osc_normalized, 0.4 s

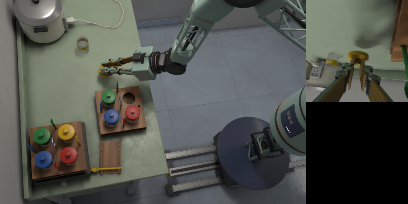R 904 -383 87, 78 -32 -53, 38 92 0, 15. Camera 966 274 1267, -18 -36 -92, -97 20 12

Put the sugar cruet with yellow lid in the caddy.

[0.233, -0.443, 0.220, -0.007, -0.014, -0.034, 0.91]
